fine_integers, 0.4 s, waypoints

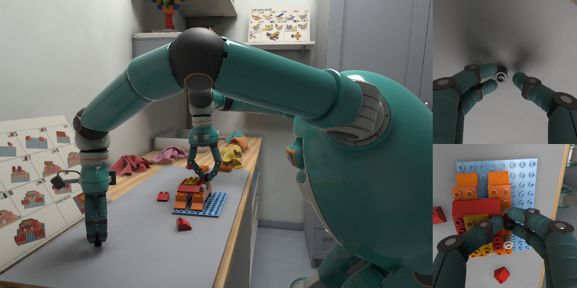R 421 -17 95, -7 1 -100, -100 2 7, 6, tips 0 -10 145, 12 12 146, -12 15 147. L 601 294 38, -3 6 -100, 48 -88 -6, 18, tips 0 18 146, 12 -17 146, -12 -17 147. Base. Camera 259 883 338, 14 -98 -16, -99 -14 1
42075,-1677,9519,21676,-22119,-798,634,0,-1011,14484,1151,1156,14615,-1152,1510,14695,60078,29356,3844,-29824,-7625,165,1821,0,1816,14554,1151,-1750,14639,-1152,-1679,14690,0,0,0

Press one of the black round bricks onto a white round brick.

41461,-1850,11107,21659,-22105,-808,3876,0,-2882,14490,1151,2832,14606,-1151,3111,14598,60079,29357,3244,-29826,-7622,146,0,0,1001,14555,1151,-1094,14643,-1152,-713,14699,-1,-4,0
